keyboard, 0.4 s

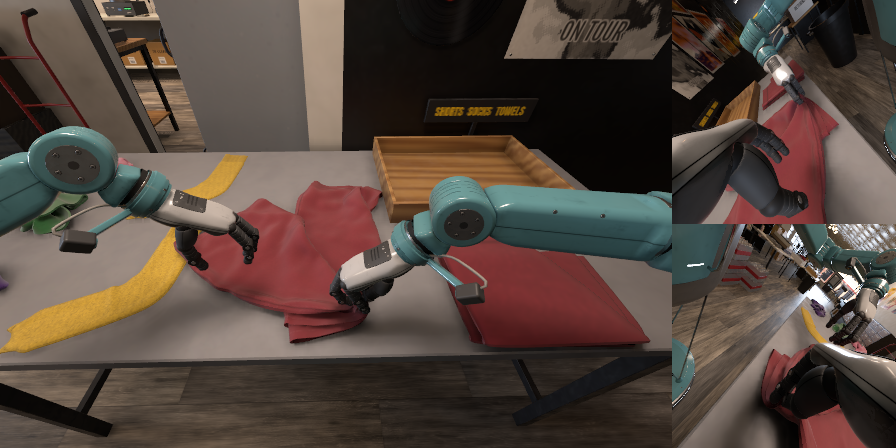R 43 398 228, 0 100 -1, -100 0 1, 0, tips 4 48 120, 20 40 122, 4 66 124. L -186 343 282, 0 100 0, -96 0 -28, 55, tips 14 -12 124, 22 -82 125, 4 -81 125. Base. Head 0 43. Camera 1278, 0 68 73, 100 0 0

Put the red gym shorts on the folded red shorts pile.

R> d3 f7 s1 L> a55 f5 w41 q13 index -1 1 0
